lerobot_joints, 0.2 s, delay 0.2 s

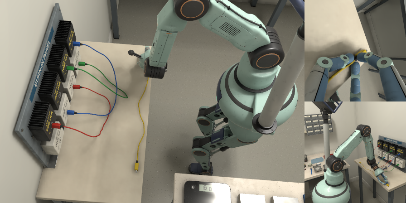R joints -16 41 124 92 -51 48, 426 -67 17, 28 -71 -65, -69 -62 38, 9, tips 0 -11 146, 11 6 147, -11 7 147. Torso joints 291. Base. Camera 235 813 1147, 9 -50 -86, -97 -23 4
{"j1.pos": -16.1, "j2.pos": 40.6, "j3.pos": 123.6, "j4.pos": 92.2, "j5.pos": -51.4, "j6.pos": 47.8, "grip.pos": 6, "thumb_x.pos": 0.0, "thumb_y.pos": -11.5, "thumb_z.pos": 145.7, "index_x.pos": 11.2, "index_y.pos": 6.2, "index_z.pos": 146.8, "middle_x.pos": -10.8, "middle_y.pos": 6.7, "middle_z.pos": 146.6, "t1.pos": 290.8, "forward.pos": 0.0, "left.pos": 0.0, "turn_left.pos": 0.0}

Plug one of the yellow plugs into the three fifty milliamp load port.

{"j1.pos": -16.0, "j2.pos": 41.1, "j3.pos": 123.4, "j4.pos": 91.9, "j5.pos": -51.3, "j6.pos": 48.1, "grip.pos": 0, "thumb_x.pos": 0.0, "thumb_y.pos": -5.1, "thumb_z.pos": 147.0, "index_x.pos": 9.0, "index_y.pos": 5.5, "index_z.pos": 147.3, "middle_x.pos": -5.0, "middle_y.pos": 2.4, "middle_z.pos": 146.9, "t1.pos": 290.6, "forward.pos": 0.2, "left.pos": 0.1, "turn_left.pos": 0.0}
